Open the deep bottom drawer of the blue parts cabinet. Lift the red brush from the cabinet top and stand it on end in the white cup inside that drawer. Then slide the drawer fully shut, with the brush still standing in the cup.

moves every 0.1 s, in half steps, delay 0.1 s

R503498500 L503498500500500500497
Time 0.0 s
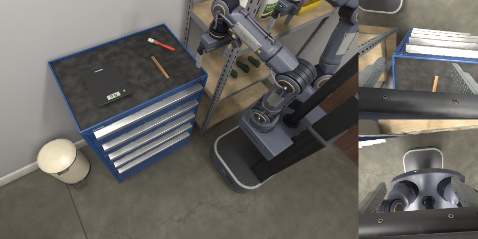C560 R622645456500600500584500554110e694618456 L545654407500600500416500446110e603619361

L478502492498502504500
L442510481495504512492
R503500497 L411522465490504519500
L402532454487504522488
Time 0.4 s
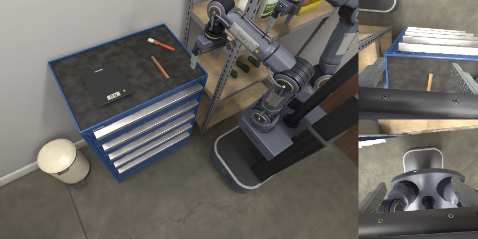C560 R622645456500600500584500554110e694618456 L534656404493600496415492448102e601619364

L404540444484502521500
L408546439484500521496
R503498500 L415548435484500518500
L415552433483502517496
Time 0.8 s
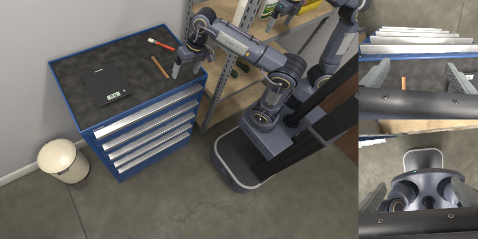C560 R622645456500600500584500554110e694618456 L515665392480597486416475451094e597620367

L418552433483502517500
L417552434484502518496
L418548436487504519500
L415548435487506519496
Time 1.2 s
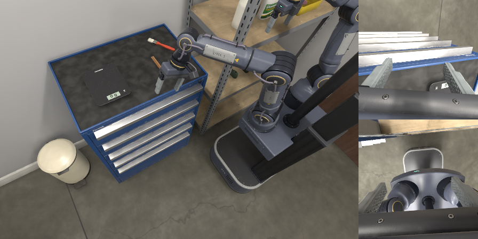C560 R622645456500600500584500554110e694618456 L497676378469592476419461456086e591621371

L413546437488508517500
L412546438488508517496
L412544438488510517500
L412544438490512519497
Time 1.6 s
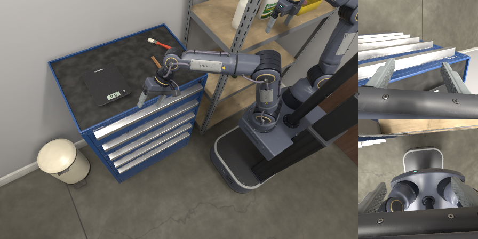C560 R622645456500600500584500554110e694618456 L479686366458586470422449464078e581625375

L409546438490512522500
L413544440490512522496
L414546441490514522500
L416550440490516522496
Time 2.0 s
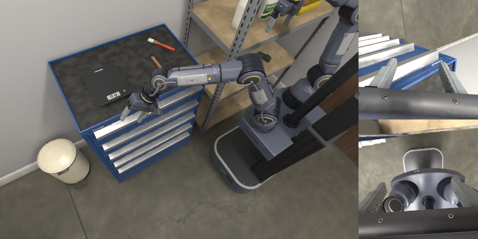C560 R622645456500600500584500554110e694618456 L461696353444576469427436476071e570632375

L418556439491518523500
L423560439491518523500
L430568441492518525500
L441574448492520525500
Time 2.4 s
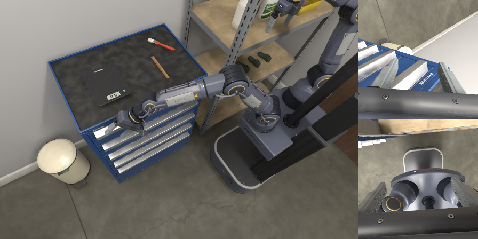C560 R622645456500600500584500554110e694618456 L444709341429565472435424489067e558644370

L453582450495520525500
L467592454496520524500
L483598464499520524500
L497606474502520524500
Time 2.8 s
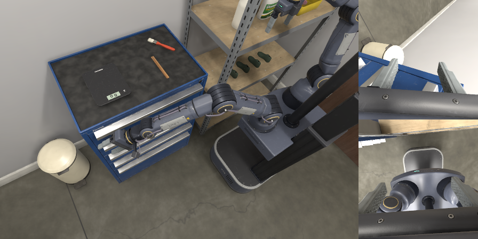C560 R622645456500600500584500554110e694618456 L436728331416551481448415500067e552658358

L514602488505518522500
L528608500508518519500
L539602512510518518500
L545598520510518518500
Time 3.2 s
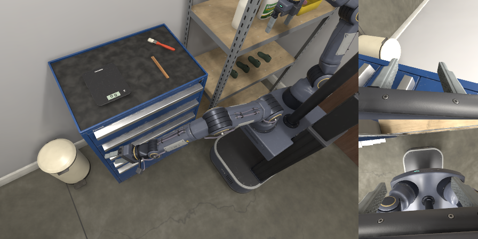C560 R622645456500600500584500554110e694618456 L441750331408540494460408502067e551673343

L551594530510518515500
L558592538512518514500
L560588544510516515500
L562582547510514515500
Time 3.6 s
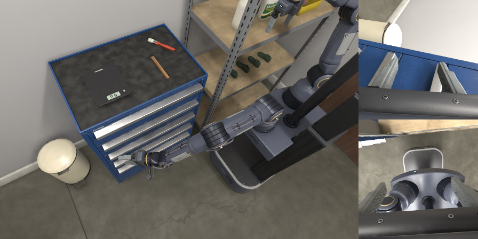C560 R622645456500600500584500554110e694618456 L452769338405529507470404499067e551687337

L564578551509514514500
L565576553509514514500e506576485
Re499500498 L567574556507514515500e508582488
L571572558504514515500e509584492
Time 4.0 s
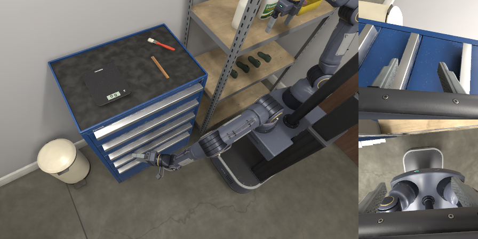C560 R622645456500600500584500554110e694618456 L465786349404519518480402496067e552702334

L569564557503512516500e512584498
L574570558501512517500e514592504
L573566556498510517500
L574564558496510517500
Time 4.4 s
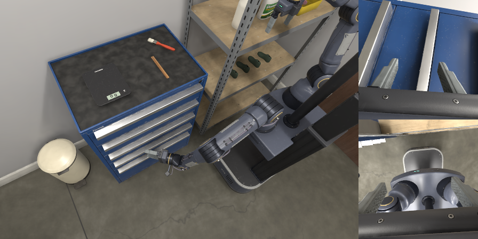C560 R622645456500600500584500554110e694618456 L479799360404508526491400497067e555719335

L569558555497508515500
L557546544496506514500
L537528526
L517512512498502504500
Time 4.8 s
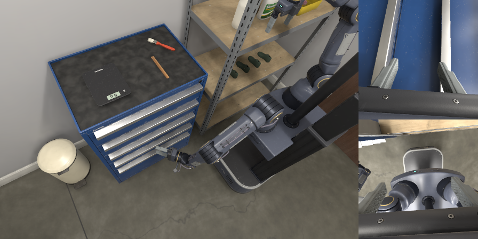C560 R622645456500600500584500554110e694618456 L491810370405500530500400500067e558733339

hold
hold
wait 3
L503496500
hold
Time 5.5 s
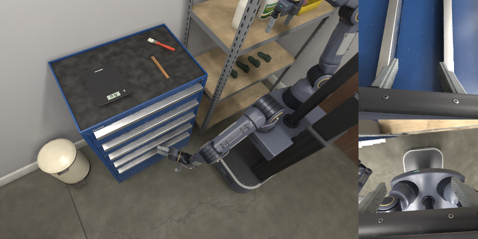C560 R622645456500600500584500554110e694618456 L491810370405500531500400500067e558734339

L502496499
hold
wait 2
R503506500 L503504500
R503516500e500516500 L503514500e503518497
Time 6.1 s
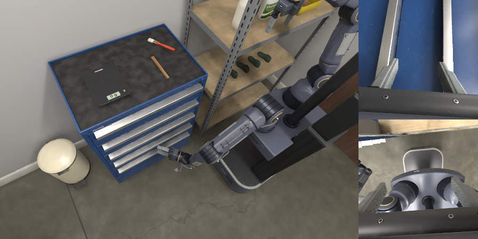C560 R622646456500600500584500554110e694618456 L491810370405500531500400500067e558734339

R504526499e498530501 L501524502e502528496
R504536499e497542500 L500536500e502538496
R503544500e500544500 L500542500e500544500
R503552500e503544500 L503552500e503554503
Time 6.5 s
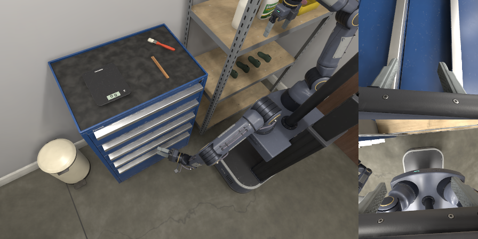C560 R622653456500600500584500554110e695625456 L491817370405500531500400500067e558741338

R503554500e504544502 L503552500e502554506
R504548499e503544500 L501548502e501550504
R503544500e500544500 L500542500e500546500
R503538500e497544500 L500538500e499540498
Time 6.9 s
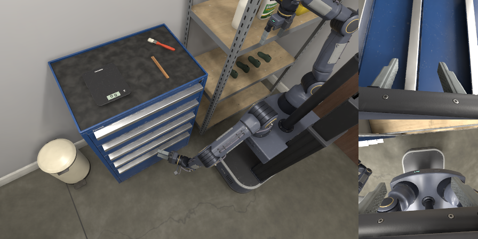C560 R622664456500600500584500554110e695634456 L491828370405500531500400500067e559752339

R502540499e497544500 L502538499e499540498
R502544499e499544498 L502542499e500544500
R503542500e499544498 L502540499e500544500
R503542500e500544500 L502542499e500544500
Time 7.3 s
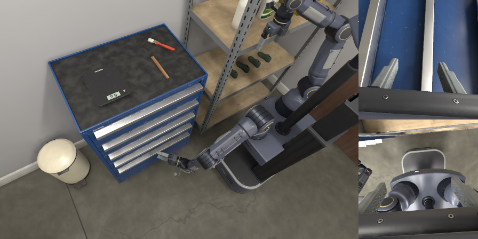C560 R622672456500600500584500554110e695643456 L491837370405500531500400500067e559761339

R503540500e498544501 L501538502e500542500
R503544500e500544500 L501542502e500544500
R503544500e500544500 L500542500e500544500
R503542497e500544500 L502542499e500544500
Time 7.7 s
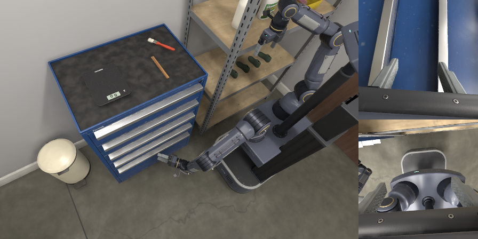C560 R622681456500600500584500554110e695652456 L491846370405500531500400500067e559769339

R503542497e500544500 L503542500e500544500
R503540500e499542498 L501538502e500542500
R503542500e499542498 L500540500e500542500
R503540500e498544501 L500540500e500542500
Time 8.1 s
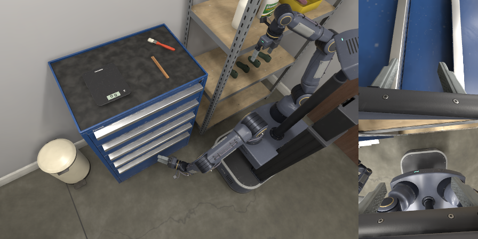C560 R622690456500600500584500554110e695661456 L491855370405500531500400500067e559778339

R503542500e498544501 L502542499e500544500
R503540500e499542498 L500538500e500542500
R503538500e497542500 L500536500e499538498
R502530499e494544499 L500528500e496532495
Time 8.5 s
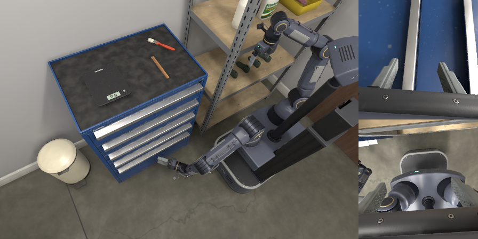C560 R623699456500600500584500554110e695669456 L491863370405500531500400500067e559787339

R503520500e494534499 L502518499e498522494
R503508500 L502506499
hold
hold
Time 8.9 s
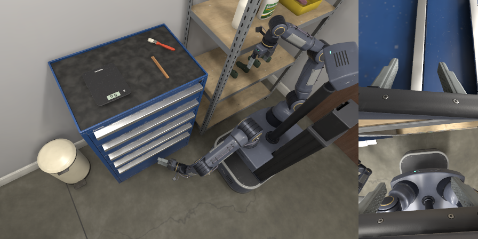C560 R622701456500600500584500554110e694674456 L491865370405500531500400500067e558789338

hold
hold
L488500520500500500492
L475498542500500500484
L468498555
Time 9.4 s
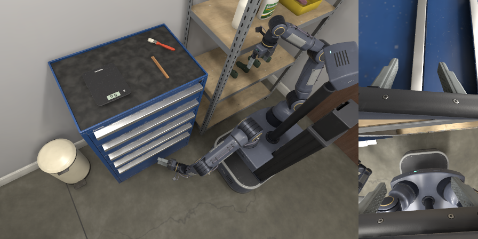C560 R622701456500600500584500554110e694674456 L490866372405500531500400500067e557790341

L470498551500500500479
L473498546
L476496540
L488498523
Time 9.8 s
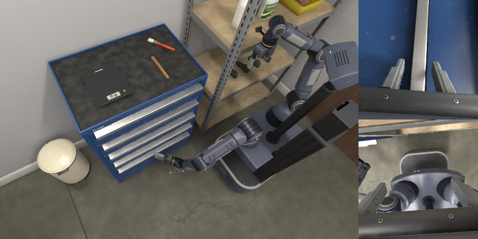C560 R622701456500600500584500554110e694674456 L483866382405500531500400500046e554791347

L496498508
hold
L500498500500500500460
L500498500500500500460
L500498500500500500460
hold
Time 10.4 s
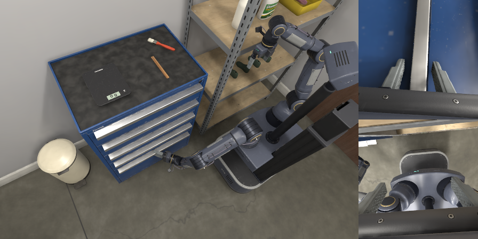C560 R622701456500600500584500554110e694674456 L482866384405500531500400500045e553791348

L502496499500500500462
hold
L503500497500500500500
L512500483
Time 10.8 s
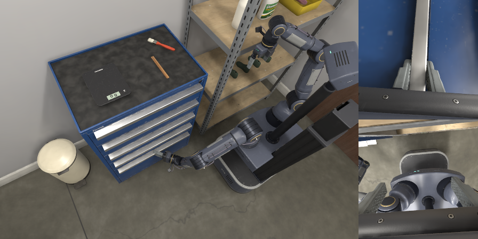C560 R622701456500600500584500554110e694674456 L482865385405500531500400500024e553791348

L525500464
L541500437e521496456
L555500415e529494444
L565500399e535492439
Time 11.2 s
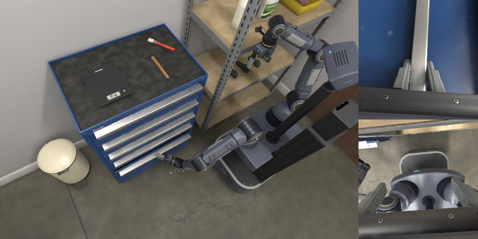C560 R622701456500600500584500554110e694674456 L488865375405500531500400500024e556790341

L565500399
L565500397
L565500397
L565500397
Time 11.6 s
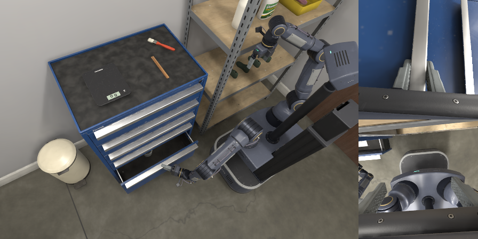C560 R622701456500600500584500554110e694674456 L501865355405500531500400500024e563788331

L565500397
L565500394e550502453
L567500392
L565500394
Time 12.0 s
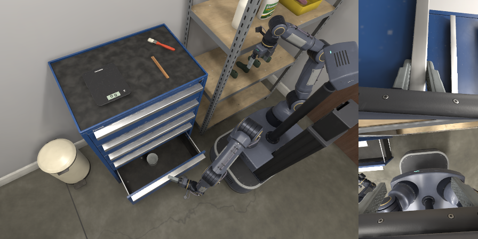C560 R623701456500600500584500554110e694674456 L514865335405500532500400500024e572788322

L563500395
L562502399
L558502404
L548502421
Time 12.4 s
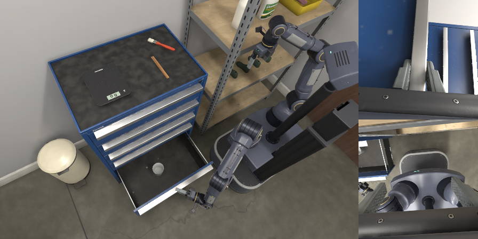C560 R623701456500600500584500554110e694674456 L526865315405500532500400499024e582790316

L535502439
L519502466
hold
hold
